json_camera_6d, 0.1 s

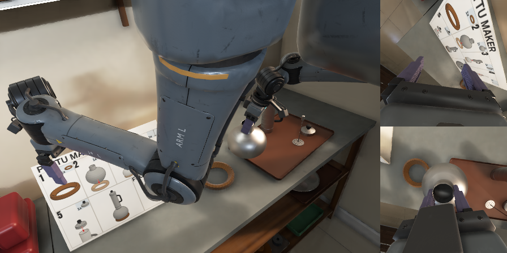R 222 -1 869, -15 69 71, 56 -53 64, 47. L -309 101 605, 10 79 60, 25 -60 76, 94. Base. Camera 712, -12 -81 -57
{"right": {"position": [0.222, -0.001, 0.869], "rotation": [-0.815, -0.492, 0.307, 0.560, -0.530, 0.637], "gripper": 0.047}, "left": {"position": [-0.309, 0.101, 0.605], "rotation": [-0.965, -0.076, 0.253, 0.246, -0.604, 0.758], "gripper": 0.094}, "base": [0.000, 0.000, 0.000]}

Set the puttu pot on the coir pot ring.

{"right": {"position": [0.216, 0.000, 0.865], "rotation": [-0.818, -0.489, 0.302, 0.554, -0.531, 0.641], "gripper": 0.037}, "left": {"position": [-0.309, 0.101, 0.605], "rotation": [-0.965, -0.076, 0.253, 0.246, -0.605, 0.757], "gripper": 0.094}, "base": [0.000, 0.000, 0.000]}
